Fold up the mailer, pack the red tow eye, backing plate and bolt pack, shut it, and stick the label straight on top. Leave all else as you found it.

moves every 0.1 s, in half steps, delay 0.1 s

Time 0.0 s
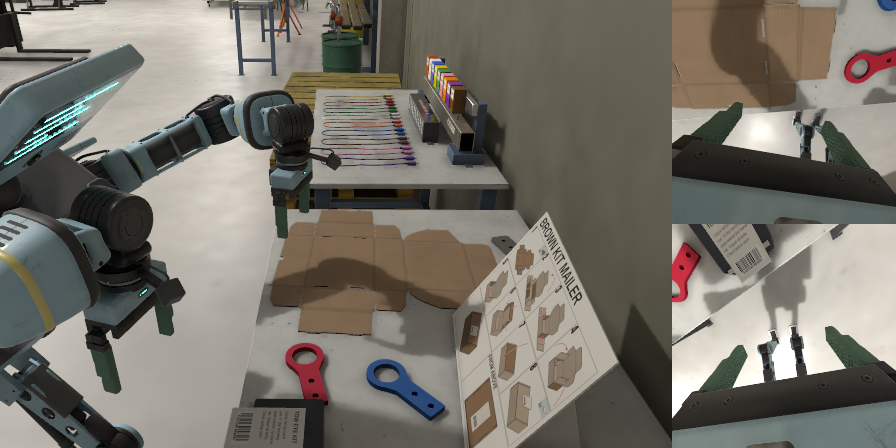C528 R435628396500600500470499405110e393586333 L479632506500600500471500404110e431593565

hold
R500496500 L500496500
R500488500e507508499 L500488500e504506499
R500476500e511510501 L500476500e509506498
R500466500e510498503 L500466500e506494498
R500458500e505486503 L500456500e505484496
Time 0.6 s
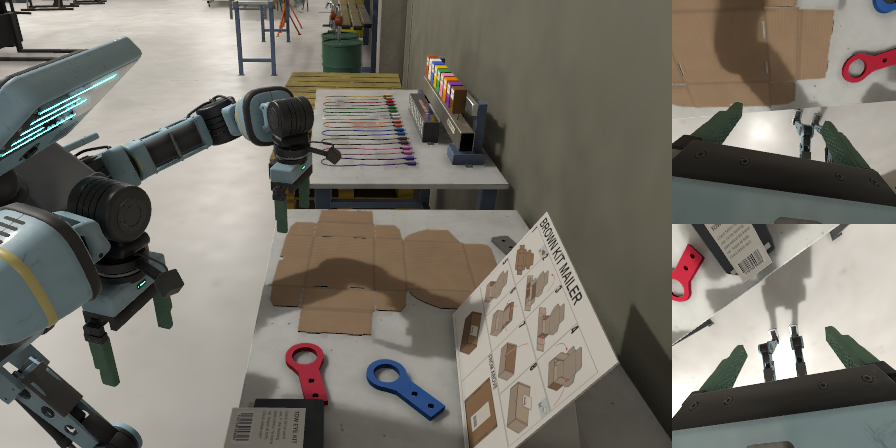C528 R435623397500600500470500405110e394586334 L479627506500600500471500404110e433593564

R500448500499500498500e505478506 L500448500499500498500e505480493
R500450500e503476508 L500450500e505480496
R498452501e501472504 L500452500e503472495
R499456498e498468504 L500456500e502466496
R500454500e497466505 L500454500502500499500e502464496
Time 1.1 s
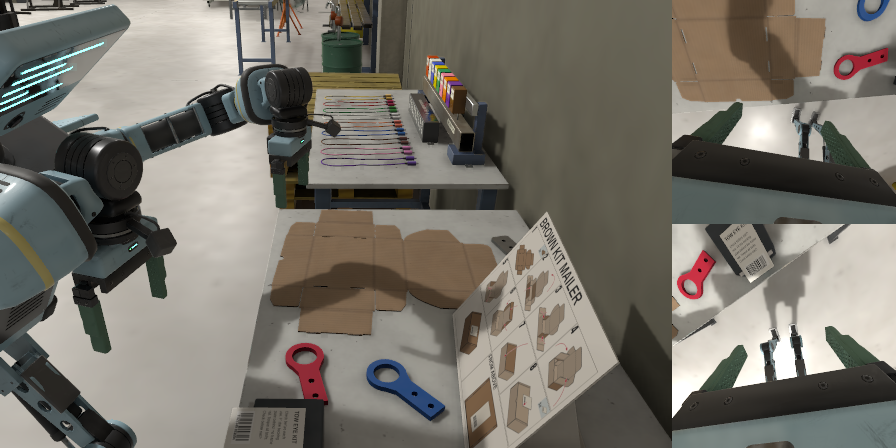C528 R434610397500600499470499405110e395580335 L479614506501600499471500404110e434588563

R500458500e497466505 L500456500e500468497
R500458500e497466505 L498458501e499468496
R500462500500500497500e495470504 L500464500e499470498
R498468501e496472501 L500468500e499474498
R498474501e495474504 L500472500e496480498
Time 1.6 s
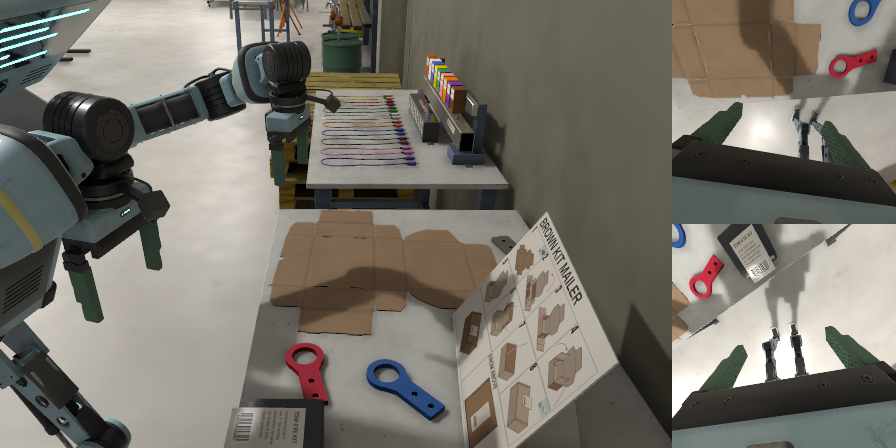C528 R434598397502600499470500405110e394570336 L479602507501600500471500404110e434577562

R500472500e494472505 L500470500499500498500e496476498
R500458500e493462508 L500460500e495464497
R500458500e492462509 L499458498e495464494
R497462500e489464509 L497460500e495464494
R500458500e487458510 L500456500e492460493
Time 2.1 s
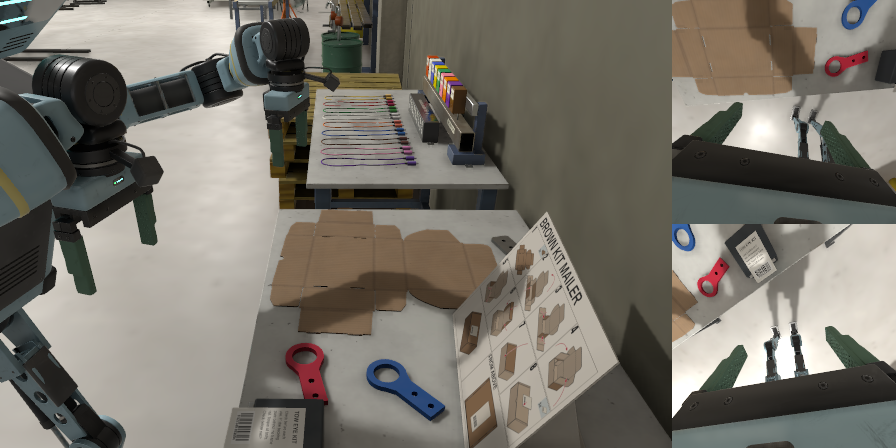C528 R434589397501600499470500405110e392562338 L478593507502600499471500404110e433571561

R500462500e486460511 L500462500e493464491
R500464500e484462512 L500466500e491468489
R502468499e480462513 L502470499e490468487
R502482499500500503500e478468514 L503482500501500502500e487472487
R503494500e487486513 Le493488488
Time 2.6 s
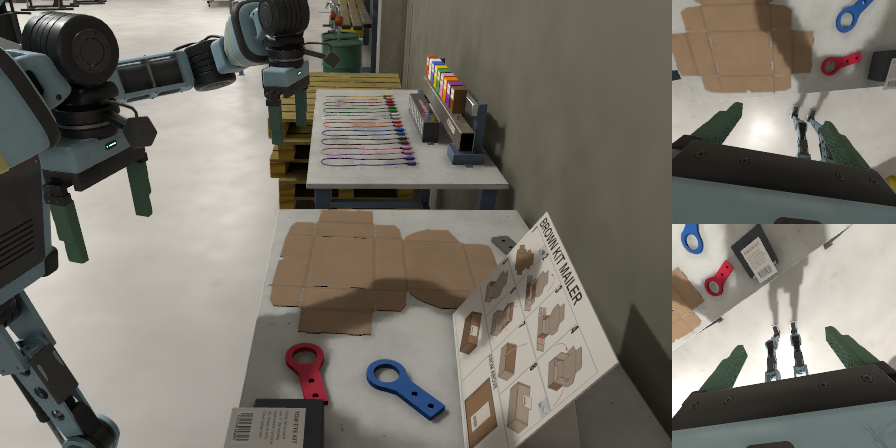C528 R434578397501600499470499405110e387550342 L479582506501600500471500404110e430559557

R504504499501500502500 L503506500500500503500
R502510499
R502496499500500500500 L502496499500500500500
hold
hold
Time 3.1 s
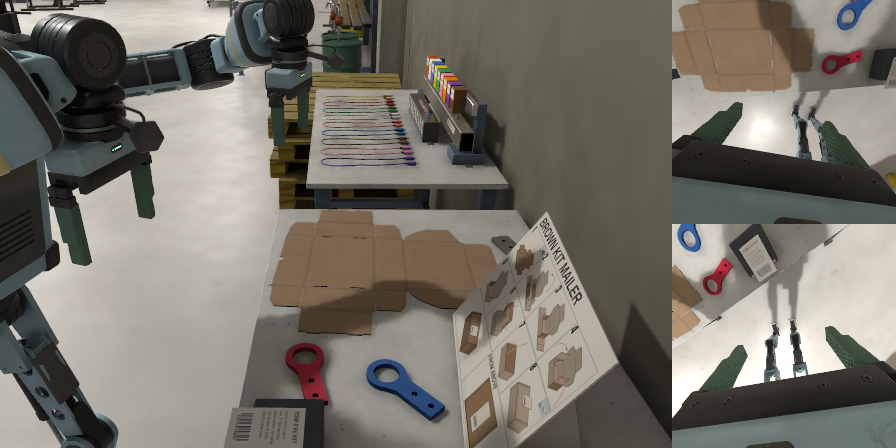C528 R435579396499600500470500405110e386550343 L479584506500600500471500404110e430560556

L475526484e490500516
L455552469e483496524
L458550472e486500518
L471532479
L484520490
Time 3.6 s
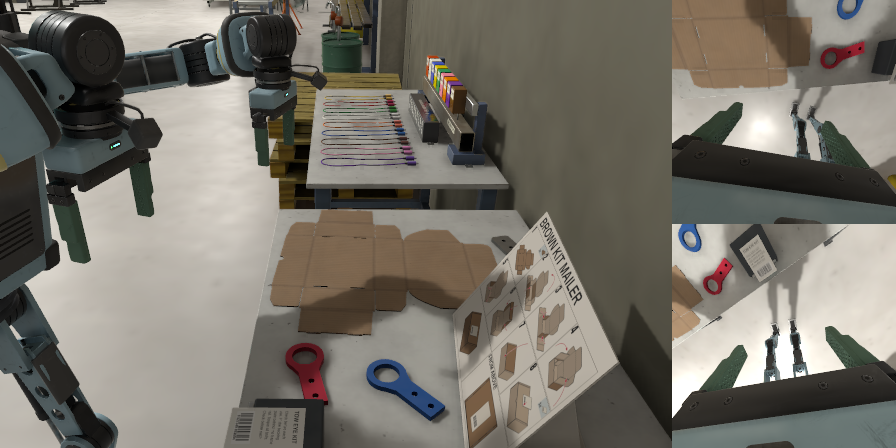C528 R435579396499600500470500405110e386550343 L471593501500600500471500404110e427560560

hold
hold
hold
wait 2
L502498499
L502496499
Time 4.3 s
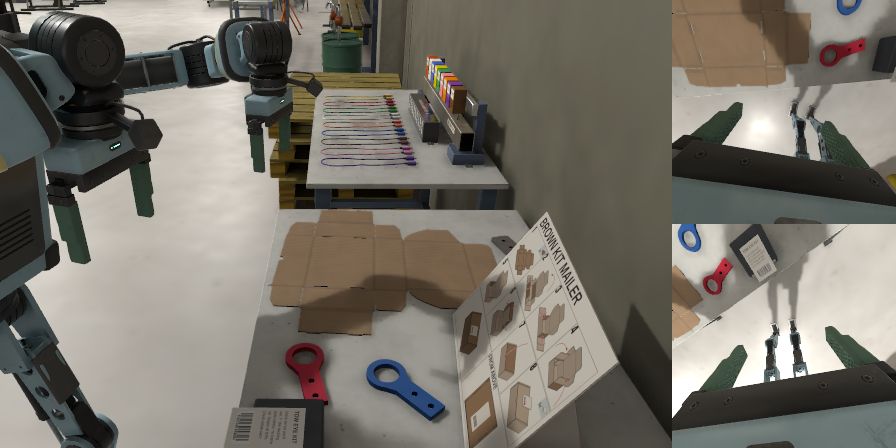C528 R435579396499600500470499405110e386550343 L470594500500600500471500404110e427561560

hold
hold
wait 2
B501503501
B502506502
B504510503
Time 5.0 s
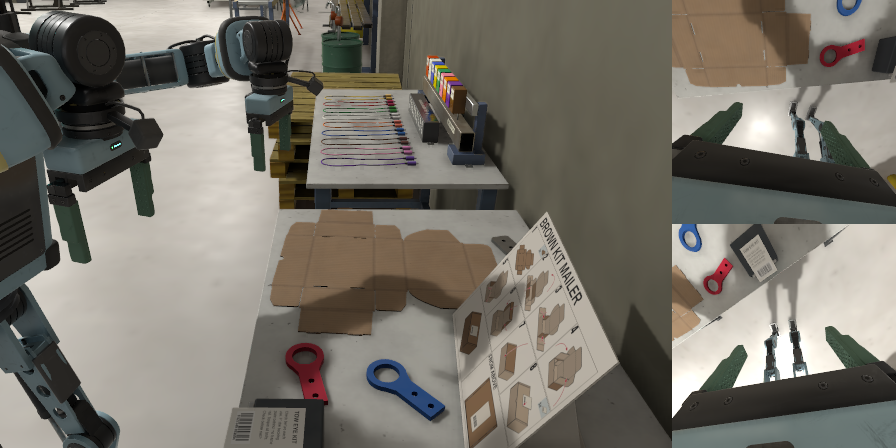C528 R435579397499600500470500405110e386550343 L470594501500600500471500404110e427561561

B505513504
B505516505
B506518506
B508521507
B509523508
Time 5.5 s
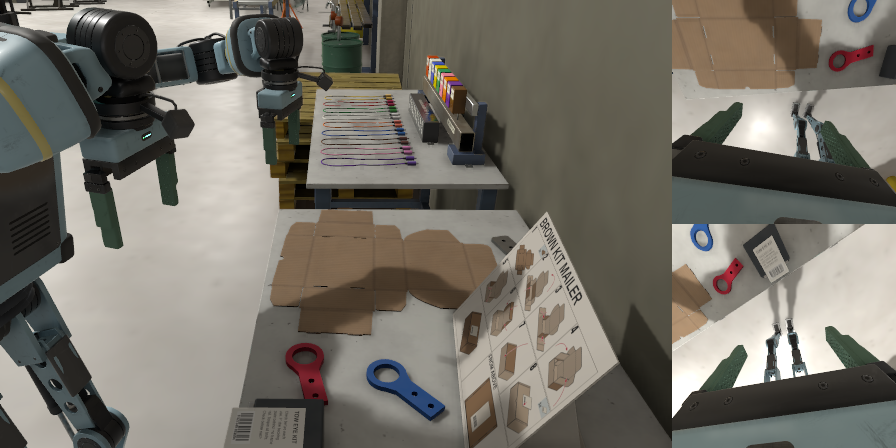C528 R441579406499600500472500404110e393550350 L475594511500600500473500404110e430561568

B509526508
B510529509
L498500501 B511531510
B511532511
B512534511
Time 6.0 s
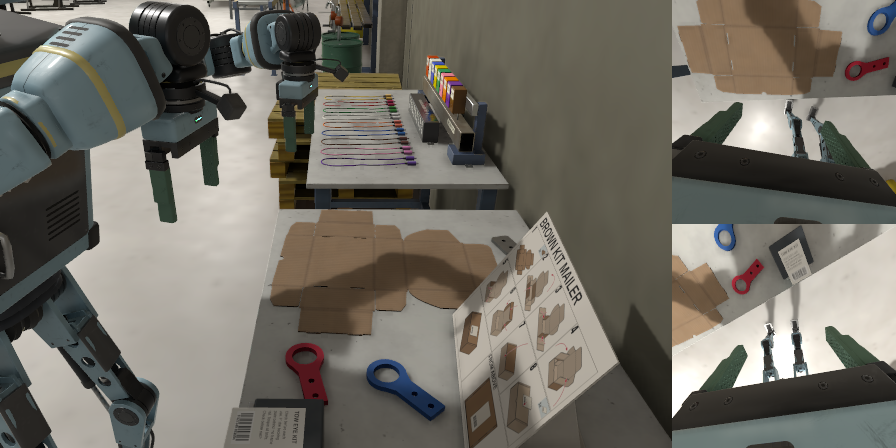C528 R453579423499600500475500403110e406550365 L483594529500600500476500403110e436561584

B512535511
B513536512
B513538513
B514539513
B514539512
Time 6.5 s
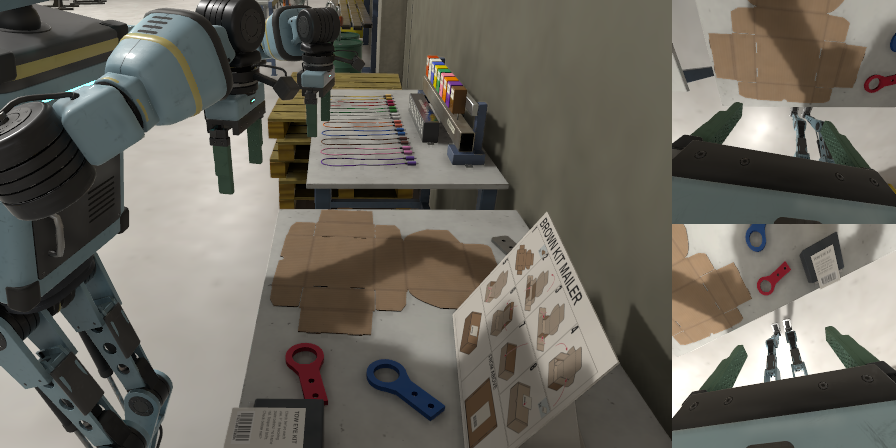C528 R467579446499600500480500402110e422550385 L492594553500600500481500402110e442561606

B513538512
B513538513
B513538513
B513538512
B513537512
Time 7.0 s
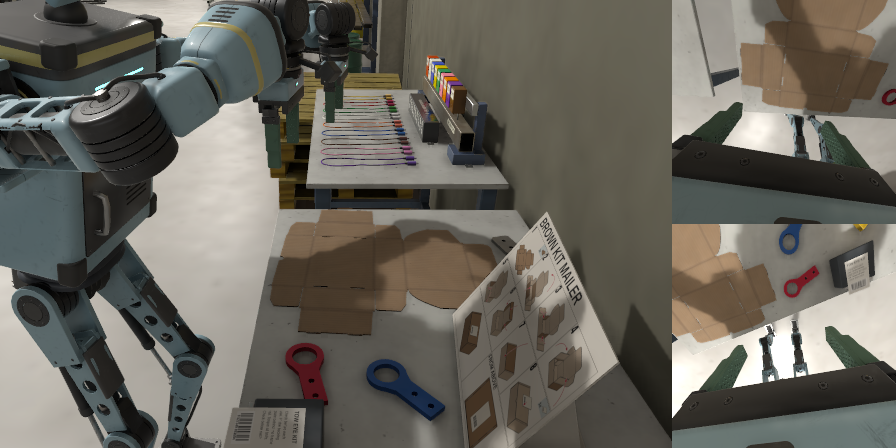C528 R480579470499600500485499401110e439550408 L500594578500600500485500401110e448561629

B513536512
B512534511
B512532510
B511531510
B510529509
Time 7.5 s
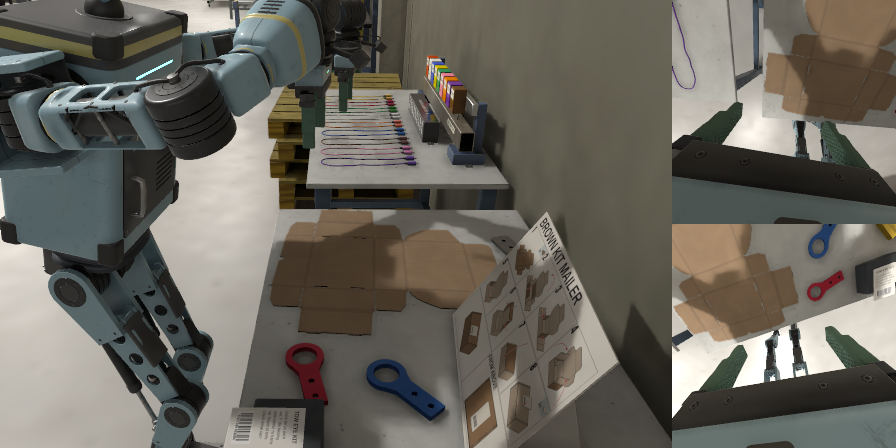C528 R491579493499600499489499401110e453550429 L507594602500600500490500401110e452561650

B509527509
B509524508
B508521507
B507518506
B505516505
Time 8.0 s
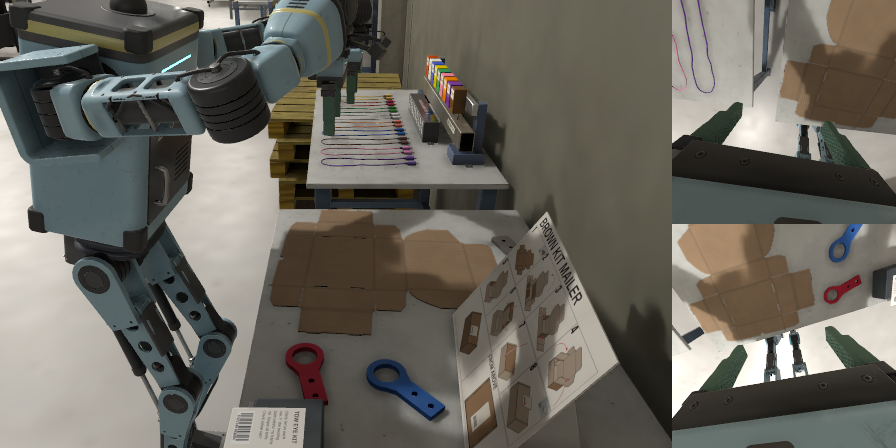C528 R499579510499600499492499400110e463550445 L511594619500600500493500400110e455561666

B504513504
B504510503
B503506502
B501503501
hold
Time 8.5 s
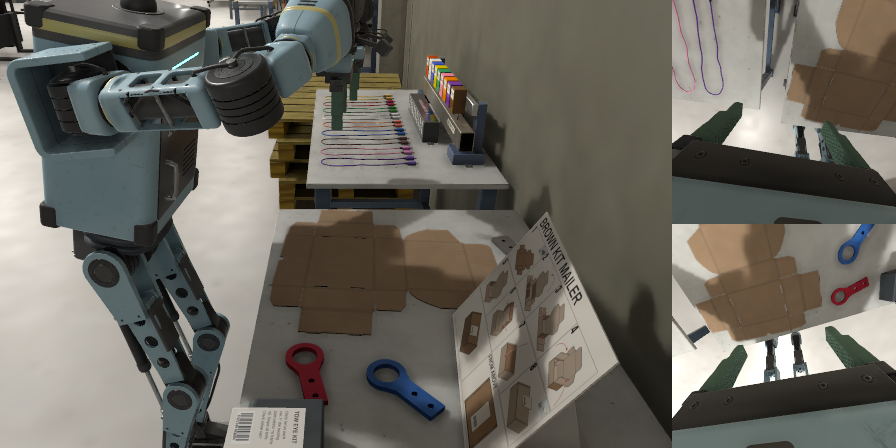C528 R502579516499600499493499400110e467550453 L512594626500600500494500400110e456561674

hold
hold
hold
hold
R475508507515512509470e489500476 L498506497500500500470
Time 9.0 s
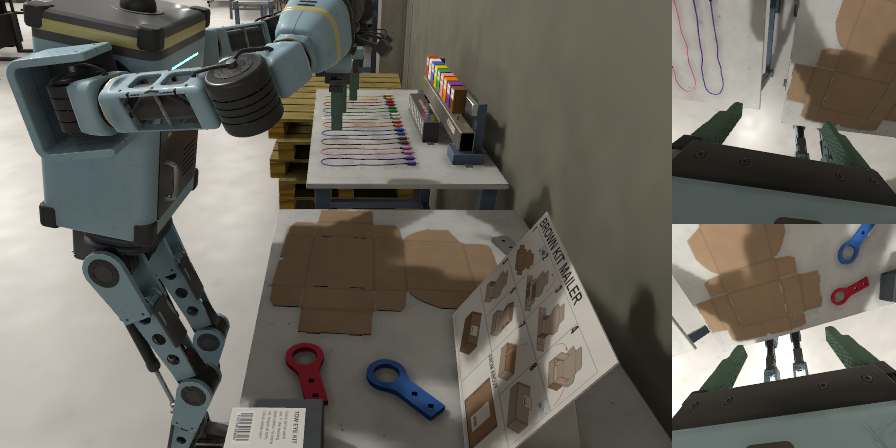C528 R502579516500600500493499400110e467550453 L512594626500600500494500400110e456561674

R444516516532526521500e475498449 L494514492
R419520523544542534500e466516430 L490522485
R404520530553556548500e462554423 L490530480
R407512530551562559500e459576428 L490532480498500501500
R418502529545562567500e454572435 L488532481
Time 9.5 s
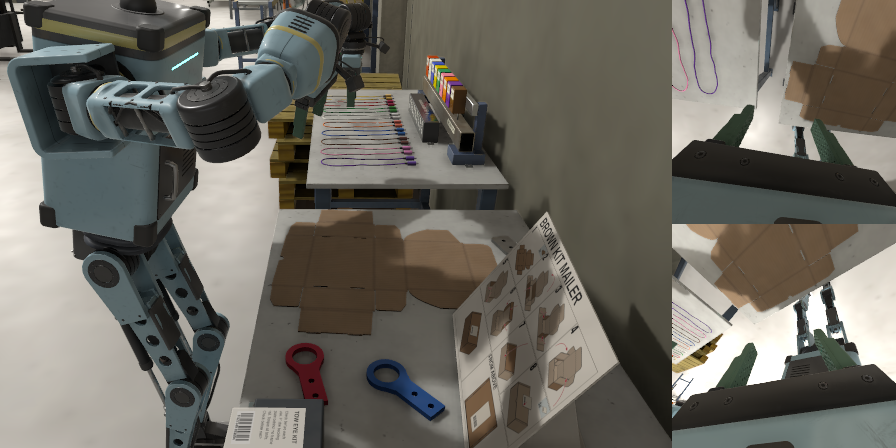C528 R481584523476587543448526419080e458559435 L510601622500600499494499400080e456564674

R433492527540562570500e449558441 L488528481
R444490523535562574500e444554445 L488534481497500500500
R459486519528560577500e445546452 L490532480
R473488514524556580500e445538456 L488532481
R486490511523554581500e446532461 L488532481
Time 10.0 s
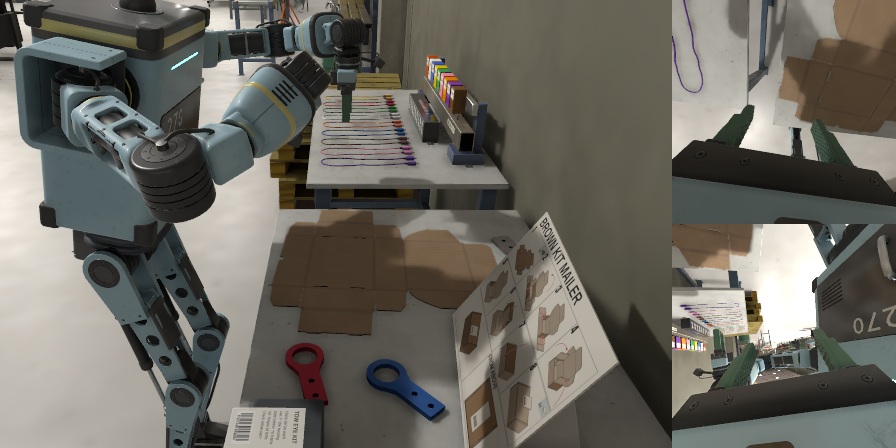C528 R467581529467545583406490468080e443572421 L506609616500600498494498400080e455567674

R496492508519554582500e447526465 L490532480
R507494505517552583500e448518469 L490530480
R514502502515550584500 L488532481497498500500
R524508499515548584500 L488532481
R530514497514548586500 L488532481
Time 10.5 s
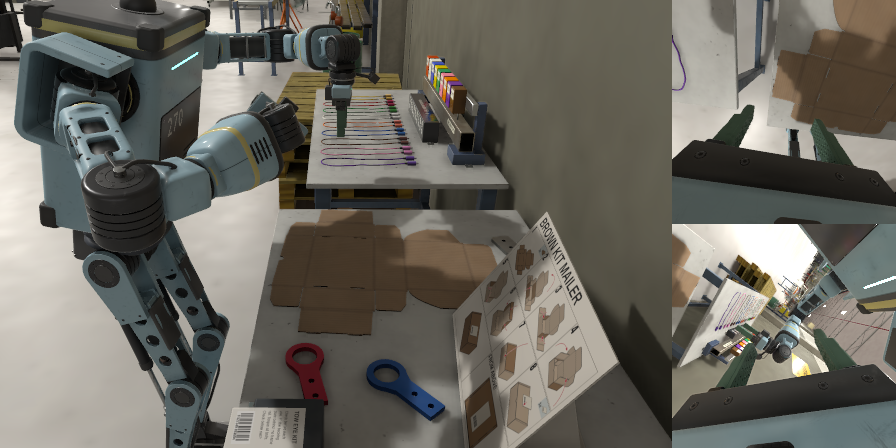C528 R470581530492511599436423503080e429577413 L503618611500600497495497400080e455571673

R533522494514546586500 L488532481
R535528490514546586500 L490532480
R540536486514546586500e481490489 L490532480498500501500
R542542485514548586500e489486493 L488532481
R543552484514548586500 L489532483
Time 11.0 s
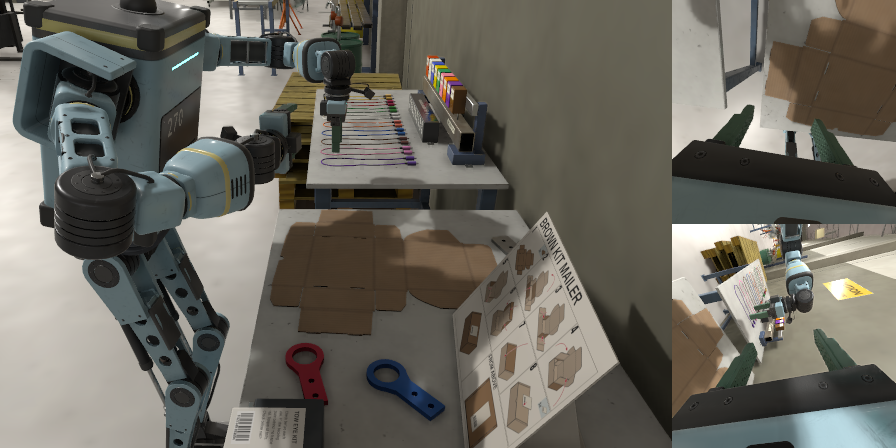C528 R479588528526506596508400504080e423577410 L500626606499600496495496400080e456574672

R540558484513548584500 L490530480497500500500
R538566480513550584500 L488532481
R536572477513552584500 L490532480
R531580475511552583500 L490532480
R526582475510554581500 L490532480
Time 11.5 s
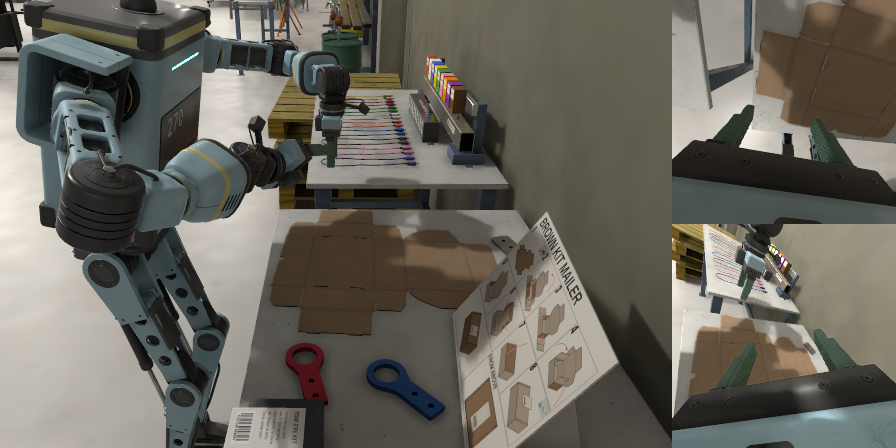C528 R490608521557533575576444466080e427576411 L497636601500600495495495400080e458579669

R519586472507556581500 L488532481
R513590472504558580500 L488532481497500500500
R508590471500560578500 L488532481
R499590473495562578500 L489532483
R491588472492562577500 L491530482
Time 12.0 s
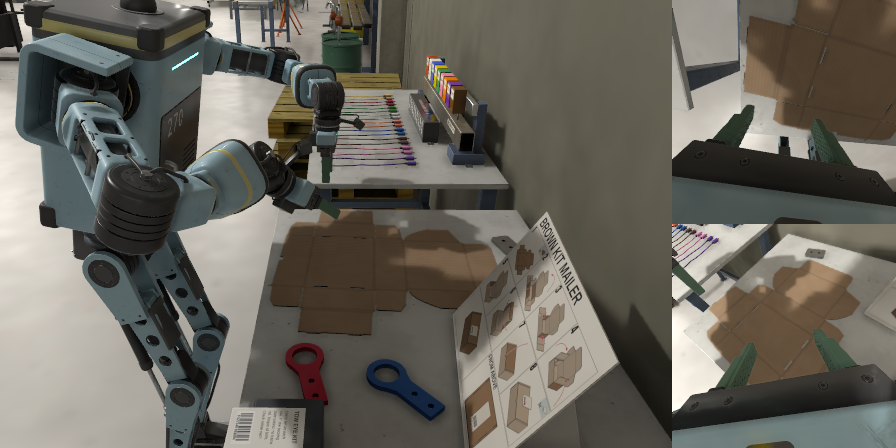C528 R493630514553570548567499426080e435579416 L494644596500600494495494400080e458583668

R485584471488564575500 L490532480e507510489
R481576472481564573500 L488532481
R476566476477562568500e554510556 L489530483497500500500
R478548482479548554500 L490524485
R483532488484532538500 L494516489
